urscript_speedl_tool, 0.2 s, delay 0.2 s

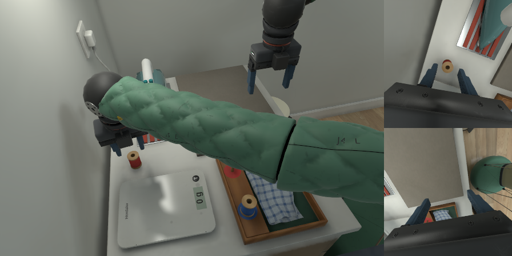R 183 418 562, 0 100 0, 98 0 18, 90. L -194 490 423, -7 98 19, 95 0 32, 49. Base. Camera 566, -4 71 70, 100 6 0

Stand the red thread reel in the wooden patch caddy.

speedl(in_tool([0.002, -0.001, 0.001, 0.00, 0.00, 0.00]), a=5) # right
rq_move(47) # right
speedl(in_tool([0.001, 0.000, 0.006, 0.00, 0.00, 0.00]), a=5) # left
rq_move(141) # left
set_base([0.000, 0.000, 0.00])
